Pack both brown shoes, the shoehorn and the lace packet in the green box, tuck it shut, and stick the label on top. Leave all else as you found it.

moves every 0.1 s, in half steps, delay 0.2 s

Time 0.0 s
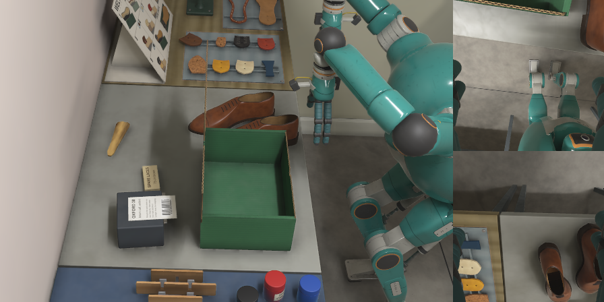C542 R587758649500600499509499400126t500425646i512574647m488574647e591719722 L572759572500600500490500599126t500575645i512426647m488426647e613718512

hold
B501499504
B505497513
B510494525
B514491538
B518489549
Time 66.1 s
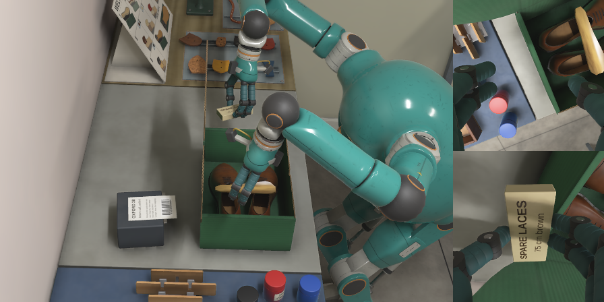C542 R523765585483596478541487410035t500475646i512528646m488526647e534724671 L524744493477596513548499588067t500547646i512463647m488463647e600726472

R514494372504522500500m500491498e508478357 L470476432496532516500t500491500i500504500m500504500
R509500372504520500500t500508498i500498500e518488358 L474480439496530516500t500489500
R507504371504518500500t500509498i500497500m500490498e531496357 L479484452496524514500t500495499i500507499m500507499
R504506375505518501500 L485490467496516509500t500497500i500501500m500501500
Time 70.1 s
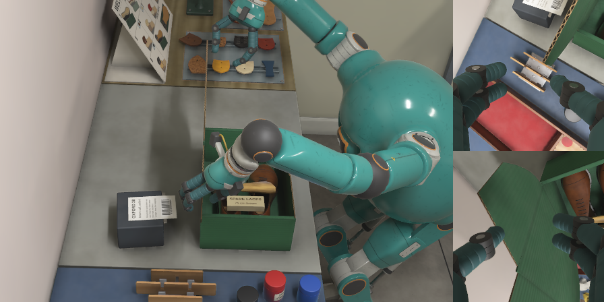C542 R510723598468591474591522464048t500467646i512532646m488532647e541712672 L502732472458588523584528547043t500531646i512470647m488470647e583723483

R466506522509484483500
R484506509505494493500
hold
hold
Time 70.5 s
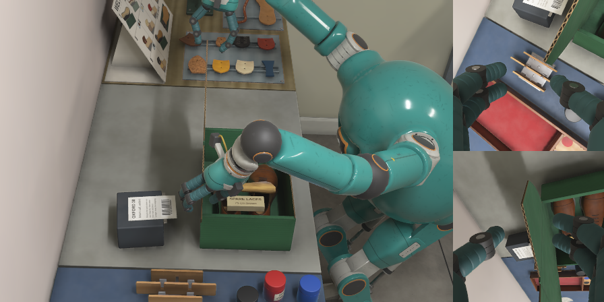C542 R503722603484596478597511479048t500467646i512532646m488532647e540712668 L502732472458588523584528547043t500531646i512470647m488470647e583723483

R498516497t500505500i500496500m500496500 L500514512500506500500t500495500i500504500m500504500
R494536494i500495500m500495500 L499530526500510500500t500494500i500505500m500505500
R491552489t500505500m500495500 L499546538502514499500t500494500i500505500m500505500
R491556489t500506500i500495500m500495500 L497550543502518499500t500494500i500505500m500505500
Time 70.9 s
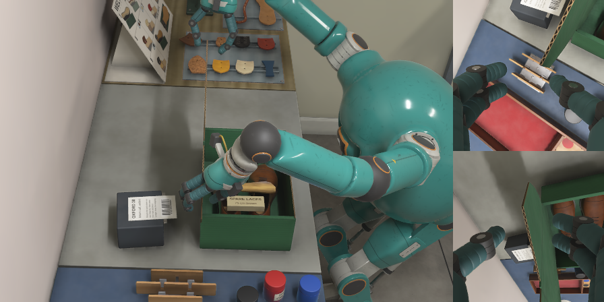C542 R503725602484596478597511479045t500469646i512531646m488531647e539713667 L502734474458588524585528545040t500529646i512472647m488472647e584724482

R494550490t500506500i500495500m500495500 L499544538500516500500t500494500i500505500m500505500
R495536491t500506500m500495500e497510511 L501532530500512500500t500494500i500505500m500505500
R498518497t500506500i500496500m500495500e501502506 L502518515t500494500i500505500m500505500
Rt500506500i500496500m500495500 Lt500494500i500505500m500505500e506496499
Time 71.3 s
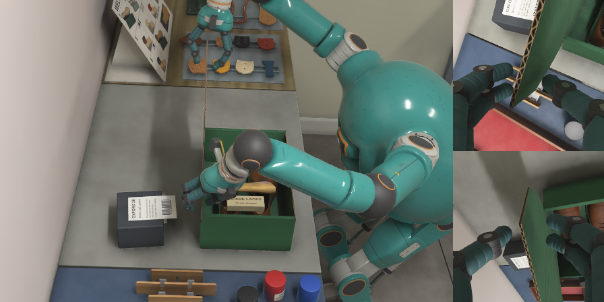C542 R501736600484596479597511479032t500475646i512525646m488525647e537719670 L502744482462588528589528535027t500521646i512477647m488477647e587730477

R502500499t500506500i500496500m500495500 Lt500494500i500505500m500505500
Rt500506500i500496500m500495500 L503498501t500494500i500505500m500505500
R504500500t500506500i500496500m500495500 L504500500t500494500i500505500m500505500
R504500500501500502500t500506500i500496500m500495500 L504500500t500494500i500505500m500505500
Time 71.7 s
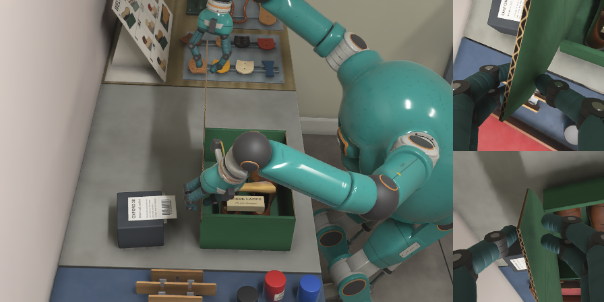C542 R501737600484596478597511479019t500483646i512520646m488519647e537719671 L502745484462588529590528533013t500514646i512484647m488484647e589730475

R506500499t500506500i500496500m500495500 L505500501t500494500i500505500m500505500
R506500499t500506500i500496500m500495500 L505500501t500495499i500505500m500505500
R506500499t500506500i500496500m500495500 L507500500t500499499i500505500m500501500
R509500499t500500499i500496501m500495500 L507500500i500505500m500500499
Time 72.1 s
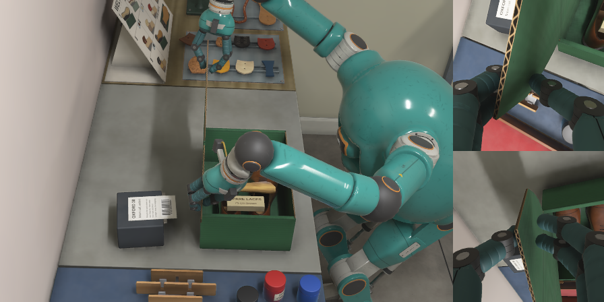C542 R502737599483596479597512479008t500490646i512516646m488513647e537718672 L503745484462588529590528533003t500508646i512489647m488487647e590730475

R511500498i500496500m500494499 L508500502i500505500
R511500498t500498499i500495500m500500499 L510500501t500489496i500506497m500509497
R511498498i500494500 L512498500t500481491i500512494m500516494
R511498498499502498500i500495500 L513498502t500474485i500518490m500522491
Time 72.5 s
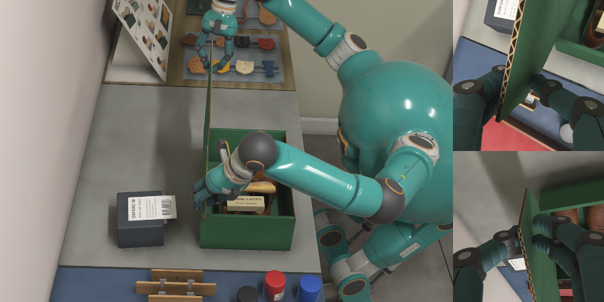C542 R504737599484596479597512479004t500489646i512511647m488509647e537718672 L505745484462588529590528534001t500508645i512493647m488487647e592730473

R516500495498514497500i500495500 L516498504504490495500i500518490
R524500493497528495500t500509496i500494497m500494498 L521498509507480489500t500477486
R529500490499536494500t500518491i500489493m500486494 L526496513507472489500i500518490m500521490
R532500488497540495500t500525486i500484490m500481491 L532496516508468491500
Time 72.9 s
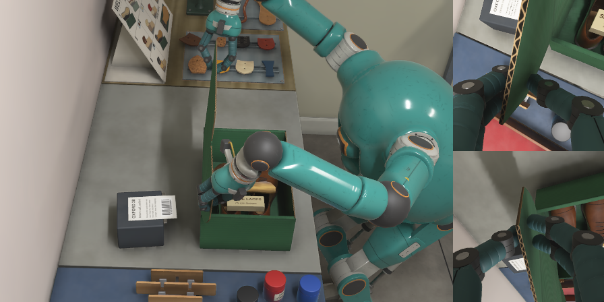C542 R508737598483596479594509469002t500489645i512505647m488511646e538718672 L509745485464589529588523541000t500506645i512493646m488489647e594731472

R536500482495546496500t500523487m500483492 L535498521509462492500
R538500474494552497500i500486493e512478489 L537498527509456492500
R541502467492558498500m500485493e515472482 L538500534513450495500
R543504462490562499500i500485492e514472476 L539500540517442497500i500519490m500518492
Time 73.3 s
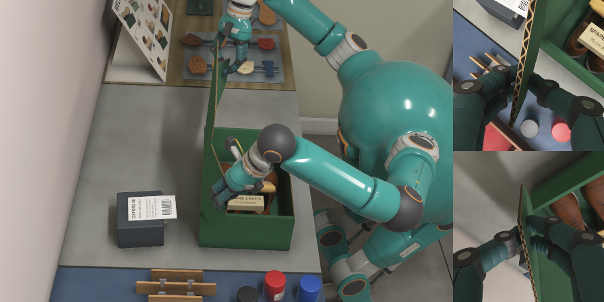C542 R515738595481597483578505438000t500491644i512504645m488507645e539714671 L516746488462590523574514566000t500506645i512493646m488490646e602731469

R543506454488568503500e514472469 L540502546521434500500
R543508450486572504500 L537504552523430503500
R537512449483572507500e505484453 L532508555526430506500
R532514447481568511500e502488451 L526508554528434509500
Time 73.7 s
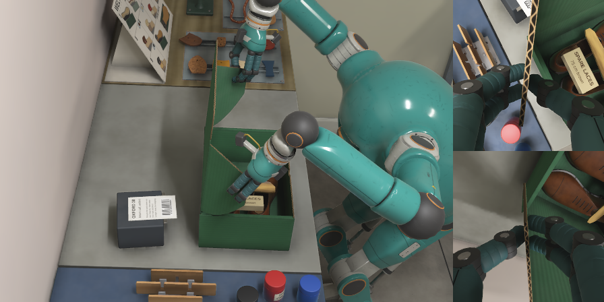C542 R524739586472595487538498408000t500491644i512505645m488506645e543708665 L524747497453587515535503594000t500506645i512493646m488491646e612732465

R530518455480554514500e498496460 L522512543527448515500
R531522466480538518500e497500471 L522518531526460522500
R532528479485520522500 L523522517522478526500
R533534490488506528500i500482491m500488494e499502494 L525526507519494528500
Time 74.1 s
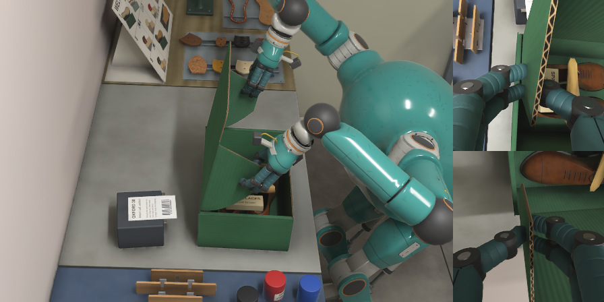C542 R529742578460591488500487401000t500492644i512506645m488506645e543707657 L528750506441580510499487599000t500506645i512493646m488491646e617733464

R536540498492496530500e492510498 L526532497515506533500
R535544505496488533500e493508500 L526536489511514535500
R533550513501478534500 L525542483507522535500
R532550519506474534500 L523542480504528535500e599546515
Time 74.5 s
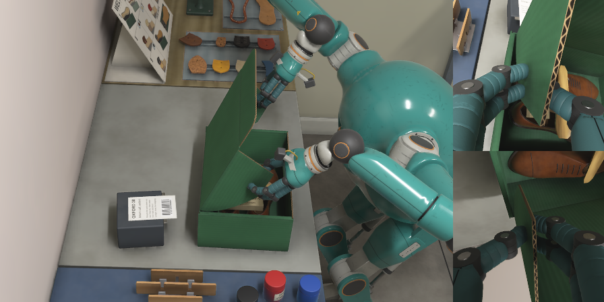C542 R537749577439577482502479402000t500492644i512506646m488506645e542707656 L534757507423561518503474597000t500507645i512493646m488491645e641742462

R519534512503482521500 L514524485502518524500
R505516504t500520489m500485493 L503506494502506511500
R500506500
hold
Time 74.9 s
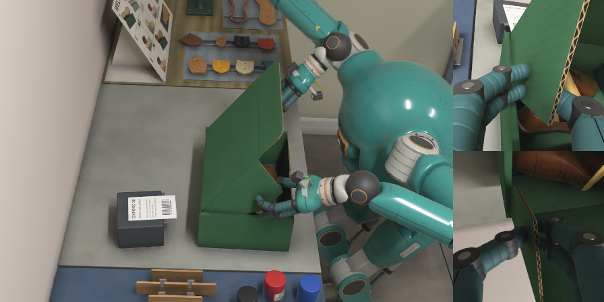C542 R541756579429566475517482403000t500493644i512506646m488507645e542708657 L537763505417547529519475595000t500507646i512494646m488491645e655748464

hold
hold
L501494502
hold
hold
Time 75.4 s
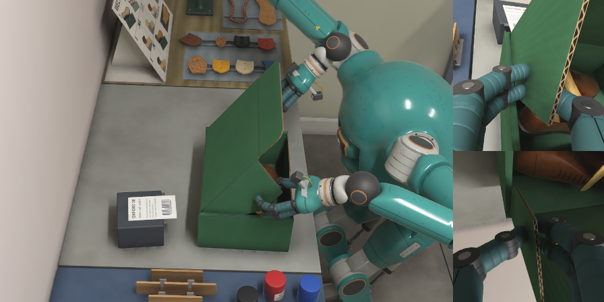C542 R541756579430566475517482403000t500493644i512506646m488507645e542708657 L537763505417547529519475595000t500507646i512494646m488491645e655748464

L500496500
Lt500475485m500516493
hold
Rt500510495i500490495m500492496
R498504501t500499500i500499500m500499500
Rt500498500i500501500m500501500
R498504501503500501500t500497500i500503500m500503500
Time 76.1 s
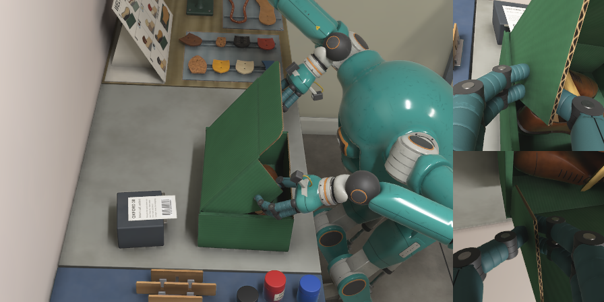C542 R541756579430566475517482403000t500492644i512507646m488508646e542708657 L537763505417547529519475595000t500507646i512494646m488491645e654748464

Rt500497500i500504500m500504500
Rt500491501i500510500m500509500 L501500502
R500500500
Rt500493501
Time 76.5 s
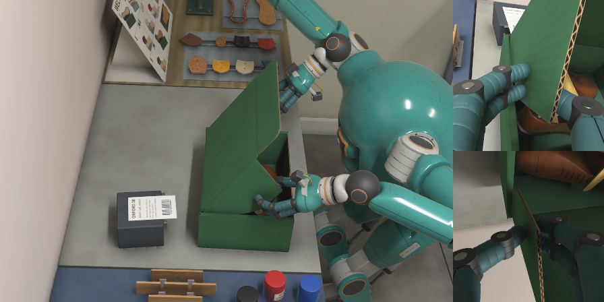C542 R540756579429567476517483403007t500488644i512512646m488512646e542708656 L537762505417547529519475595000t500507646i512494646m488491645e654748464

R511488498499498498500e497502499
R530468499497496495500m500502501e496504498
R542454501497496490500
R545450502497496490500
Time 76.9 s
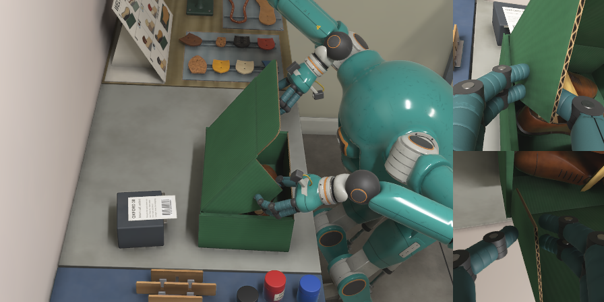C542 R544753579431568474518481403020t500481645i512518646m488518646e542708656 L536762505417547529519475595000t500507646i512494646m488491645e654748464

R533436509495494491500 Lt500475484m500515494
R514416524493494488500
R497402539491494484500
R490396547490492483500
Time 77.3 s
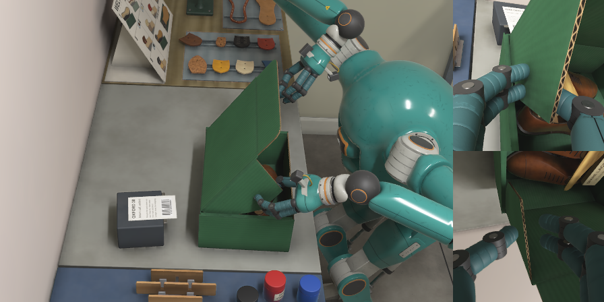C542 R551738582438572469521476405021t500481645i512519646m488519647e545705662 L537762505417547529519475595000t500507646i512494646m488491645e654748464

R485392541492492482500
R479392531492492482500e514494529
R469408499494494482500e509488495
R457434458497496483500e499486450
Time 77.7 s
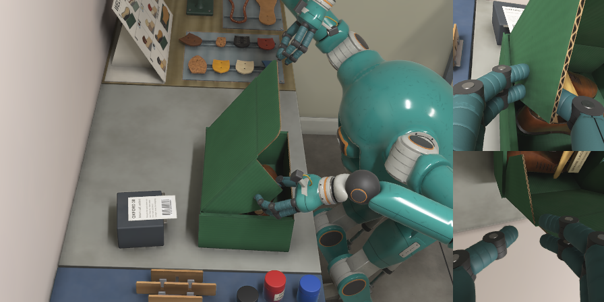C542 R548715590451577460522467408021t500481645i512519646m488519647e547705673 L537762505417547529519475595000t500507646i512494646m488491645e654748464

R449466419503496485500e492490417
R447496396505498485500e490494402
R451516387506498487500e493498396
R454524388506500490500
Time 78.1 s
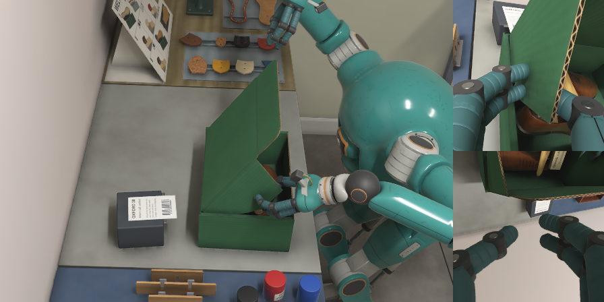C542 R539706579462583459521464409021t500481645i512519646m488519647e547703663 L537762505417547529519475595000t500507646i512494646m488491645e654748464

R462530390505500493500 Lt500474484m500514495
R473534393505500493500
R496536417505500493500
R522536450
